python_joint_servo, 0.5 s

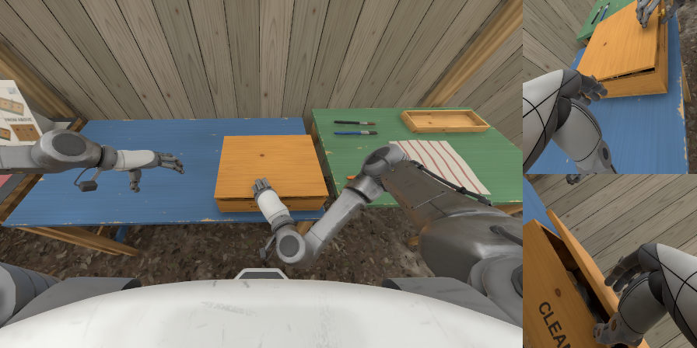R joints 59 28 -124 128 -39 -106 96, 421 -8 129, 68 2 -73, 62 51 59, 57, tips 13 14 134, 25 88 135, 6 88 135, -11 88 132. L joints 87 99 -124 120 -52 16 122, 438 337 196, 0 0 -100, -59 81 0, 104, tips 8 20 127, 25 -123 129, 7 -123 129, -12 -123 125. Torso joints 796. Base. Head 0 55. Camera 127 2 684, 57 0 -82, 0 -100 0
right.servo_j([1.031, 0.493, -2.168, 2.226, -0.683, -1.858, 1.681])
right.gripper.move(0.057)
right.move_thumb(0.013, 0.014, 0.134)
right.move_index(0.025, 0.088, 0.135)
right.move_middle(0.006, 0.088, 0.135)
right.move_ring(-0.011, 0.088, 0.132)
left.servo_j([1.511, 1.736, -2.165, 2.103, -0.907, 0.286, 2.135])
left.gripper.move(0.104)
left.move_thumb(0.008, 0.020, 0.127)
left.move_index(0.025, -0.123, 0.129)
left.move_middle(0.007, -0.123, 0.129)
left.move_ring(-0.012, -0.123, 0.125)
torso.move(0.796)
base.move(0.000, 0.000, 0.000)
head.move(0.000, 0.960)

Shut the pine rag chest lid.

right.servo_j([0.918, 0.515, -2.107, 2.148, -0.772, -1.772, 1.626])
right.gripper.move(0.056)
right.move_thumb(0.013, 0.016, 0.135)
left.servo_j([1.506, 1.734, -2.164, 2.101, -0.903, 0.283, 2.129])
left.move_thumb(0.008, 0.019, 0.128)
left.move_ring(-0.012, -0.124, 0.125)
torso.move(0.798)
